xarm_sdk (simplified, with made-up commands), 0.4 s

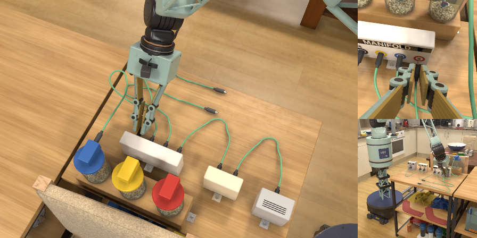R 828 335 807, -27 52 -81, 89 45 0, 11. Base. Camera 381 518 1795, 36 -25 -90, -63 -78 -3
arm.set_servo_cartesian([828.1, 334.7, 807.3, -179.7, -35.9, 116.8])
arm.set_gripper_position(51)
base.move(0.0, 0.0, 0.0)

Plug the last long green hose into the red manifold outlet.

arm.set_servo_cartesian([827.2, 336.6, 807.1, -179.7, -35.9, 116.8])
arm.set_gripper_position(0)
base.move(-0.1, 0.1, 0.0)
